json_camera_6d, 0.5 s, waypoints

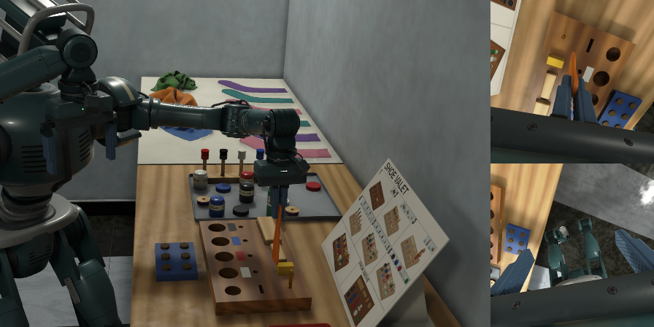R -304 -7 1165, -5 92 39, -74 22 -63, 110. L 74 110 1420, -3 95 31, -96 6 -27, 5. Base. Camera 859, 5 -92 -39
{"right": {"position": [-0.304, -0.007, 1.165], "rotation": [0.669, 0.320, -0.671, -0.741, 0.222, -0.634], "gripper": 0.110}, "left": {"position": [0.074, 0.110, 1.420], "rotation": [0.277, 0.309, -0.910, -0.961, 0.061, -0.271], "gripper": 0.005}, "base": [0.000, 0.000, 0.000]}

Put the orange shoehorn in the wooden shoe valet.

{"right": {"position": [-0.303, -0.007, 1.165], "rotation": [0.669, 0.320, -0.671, -0.741, 0.222, -0.633], "gripper": 0.110}, "left": {"position": [0.044, 0.167, 1.393], "rotation": [0.170, 0.312, -0.935, -0.984, 0.012, -0.175], "gripper": 0.000}, "base": [0.000, 0.000, 0.000]}
